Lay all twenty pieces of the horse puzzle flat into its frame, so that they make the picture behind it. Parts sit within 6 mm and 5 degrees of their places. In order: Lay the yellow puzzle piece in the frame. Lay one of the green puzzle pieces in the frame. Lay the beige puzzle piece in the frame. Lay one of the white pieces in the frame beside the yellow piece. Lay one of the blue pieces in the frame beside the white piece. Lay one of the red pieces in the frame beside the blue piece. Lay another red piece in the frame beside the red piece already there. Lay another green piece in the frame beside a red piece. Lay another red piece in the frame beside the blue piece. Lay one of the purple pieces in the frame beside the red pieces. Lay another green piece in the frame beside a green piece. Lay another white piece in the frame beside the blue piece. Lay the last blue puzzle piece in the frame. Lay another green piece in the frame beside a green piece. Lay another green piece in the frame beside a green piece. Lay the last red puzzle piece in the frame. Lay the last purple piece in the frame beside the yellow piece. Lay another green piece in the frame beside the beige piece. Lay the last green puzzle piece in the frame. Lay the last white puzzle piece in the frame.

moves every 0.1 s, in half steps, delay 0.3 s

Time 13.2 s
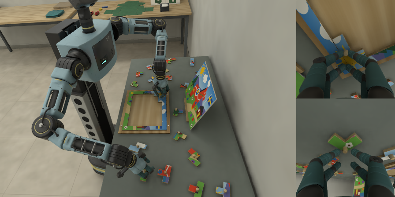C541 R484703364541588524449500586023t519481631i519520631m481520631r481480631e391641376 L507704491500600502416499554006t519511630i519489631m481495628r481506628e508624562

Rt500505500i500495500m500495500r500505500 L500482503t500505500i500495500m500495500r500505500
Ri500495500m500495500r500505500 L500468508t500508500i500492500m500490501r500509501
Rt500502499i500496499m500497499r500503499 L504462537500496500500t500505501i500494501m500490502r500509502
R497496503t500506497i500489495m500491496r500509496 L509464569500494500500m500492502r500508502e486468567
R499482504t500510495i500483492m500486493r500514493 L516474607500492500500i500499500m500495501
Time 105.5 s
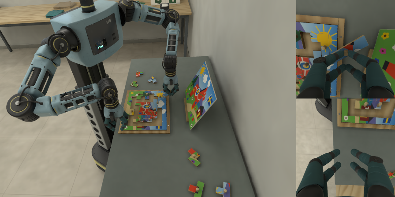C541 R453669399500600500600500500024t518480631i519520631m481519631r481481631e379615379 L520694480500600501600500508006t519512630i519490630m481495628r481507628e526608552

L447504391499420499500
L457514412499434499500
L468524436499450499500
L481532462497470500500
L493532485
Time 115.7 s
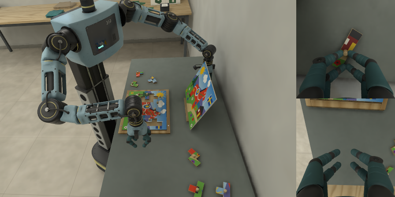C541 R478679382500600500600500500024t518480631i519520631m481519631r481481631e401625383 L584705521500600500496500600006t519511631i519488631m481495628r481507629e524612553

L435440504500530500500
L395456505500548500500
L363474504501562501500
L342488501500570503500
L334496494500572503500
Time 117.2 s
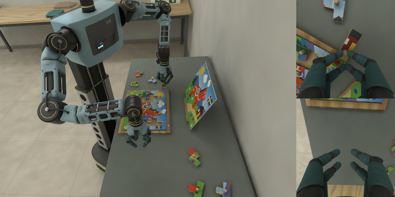C541 R478679382500600500600500499024t518480631i519520631m481519631r481481631e401625383 L508694508501600500592499539006t519510631i519488631m481495628r481507629e516605576

L387498378499574501500
L400498371499574501500e505558330
L411498365500574500500e492542326
L423498360500574500500e481526329
L432498357499574501500e467512338
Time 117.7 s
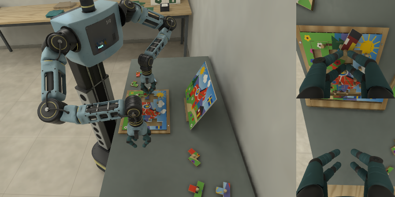C541 R478679382500600500600500500024t518480631i519520631m481519631r481481631e401625383 L485694487500600501600500490006t519510631i519488631m481495628r481507629e521618554

L443498357499574501500
L453498355497574500500
L463498362497570500500
L472500373496564502500
L481508393497554503500
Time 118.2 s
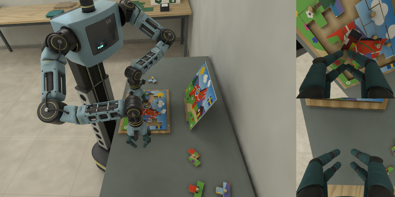C541 R478679382500600500600500499024t518480631i519520631m481519631r481481631e401625383 L469694454500600502577501436006t519510631i519488631m481495628r481507629e515623512

L490518415497542500500
L496528444497528500500
L499532472
L501528490497506500500
hold
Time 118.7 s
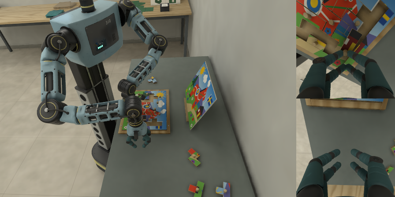C541 R478679382500600500600500499024t518480631i519520631m481519631r481481631e401625383 L465696433500600502549501413006t519510631i519488631m481495628r481507629e505621496

hold
hold
hold
hold
hold
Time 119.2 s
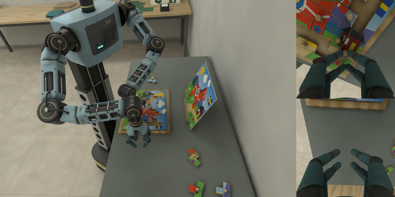C541 R478679382500600500600500500024t518480631i519520631m481519631r481481631e401625383 L465701430500600501545500411006t519510631i519488631m481495628r481507629e501623493

L502500504
Li499519491
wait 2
L500498506500504503500
L500498506500506503500
hold
L500502503
L500504503
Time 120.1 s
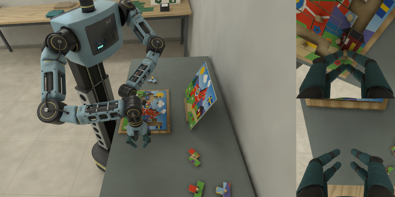C541 R478679382500600500600500500024t518480631i519520631m481519631r481481631e401625383 L465701430500600501544501410006t519510631i519488631m481495628r481507629e501623494

L500506503
L500508503
L500510503
L499514501
L499514501
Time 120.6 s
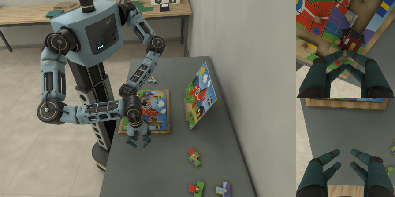C541 R478679382500600500600500500024t518480631i519520631m481519631r481481631e401625383 L465701431499600501543501409006t519510631i519488631m481495628r481507629e501623494

L499512501
hold
hold
hold
R496484502 L500502503t500494498i499510496m500505498r500495498
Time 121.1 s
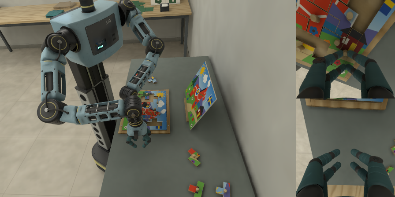C541 R478679382500600500600500500024t518480631i519520631m481519631r481481631e401625383 L465704431499600501543501410006t519510631i519488631m481495628r481507629e500624494

R492470500 L500500503t499500500i500500501m500501500r500501500
R473452496500504500500 Lt500502500i500498500m500498500r500502500
R455444490500508500500 L499496504t500504500i500496500m500496500r500504500
R437452487500510500500 L499484504t500508500i500493500m500490501r500507501
R433468486501512501500 L500466503t500508500i500492499m500489501r500509501
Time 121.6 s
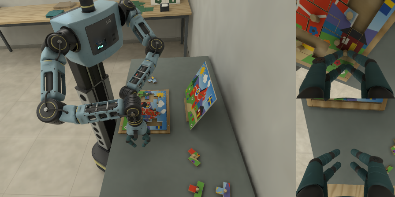C541 R477676382500600500600500499024t518480631i519520631m481519631r481481631e400624382 L465704431499600501543501409008t519511631i519487631m481495629r481508629e500624494

R439484489501510501500 L502440504t500505500i500496500m500490502r500508502
R456492491500508503500 L504416504
R476496496 L511390508500498500500m500496501r500503501
R489498500 L521372512501496501500
L544366520501490501500
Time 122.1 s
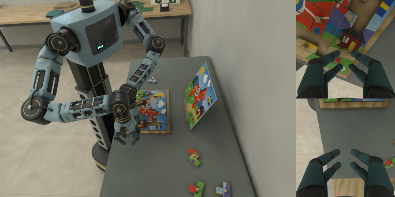C541 R465669379501600500600499492024t518480631i519520631m481519631r481481631e388618379 L465698431499600501543501409024t519520631i519479631m481483630r481517630e504621495

R497498503500500500500 L567376531500486500500r500501500
L596414545500480500500
L617456554501476499500
L623484557501474499500
L617496554501474499500
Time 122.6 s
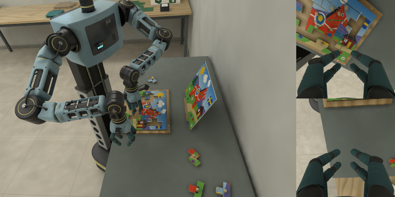C541 R463669378500600500600500491024t518480631i519520631m481519631r481481631e386617379 L474672434499600500548500412024t519520631i519480631m481480631r481519631e516610501

L600498546501478499500
L581500539501482499500
L560500530500486497500
L543500522
L526498514
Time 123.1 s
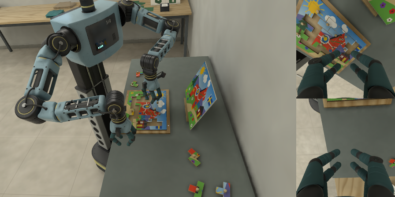C541 R463669378500600500600500491024t518480631i519520631m481519631r481481631e386617379 L496669444499600500561500421024t519520631i519480631m481480631r481520631e524608515

L511498508500498500500
hold
hold
hold
hold
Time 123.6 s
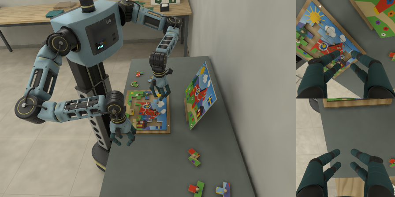C541 R463669378500600500600500491024t518480631i519520631m481519631r481481631e386617379 L505669448500600500566500425024t519520631i519480631m481480631r481520631e526607521

hold
R502500504
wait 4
B500497505
B499493513
B499487523
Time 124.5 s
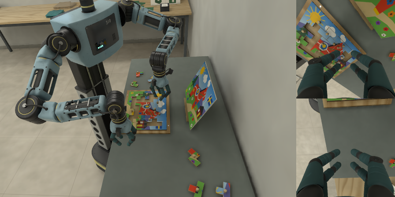C541 R463669378500600500600500491024t518480631i519520631m481519631r481481631e387617379 L505669448500600500567500425024t519520631i519480631m481480631r481520631e526607521

B498482532
B498477541
B498473550
R497498500 B499469557
B498466563
